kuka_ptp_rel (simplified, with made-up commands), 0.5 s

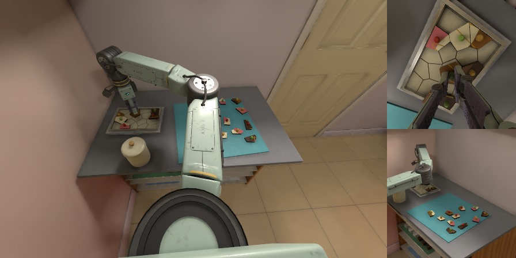R joints 15 97 -86 79 -84 95 -54, 762 253 70, -1 0 -100, 88 48 -1, 11. Torso joints 498. Base. Camera 232 -5 542, 63 -4 -77, -7 -100 0

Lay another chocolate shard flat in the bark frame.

PTP_REL {A1 -0.27, A2 0.06, A3 -0.12, A4 -0.33, A5 -0.14, A6 0.06, A7 -0.45}
GRIP(8.2)
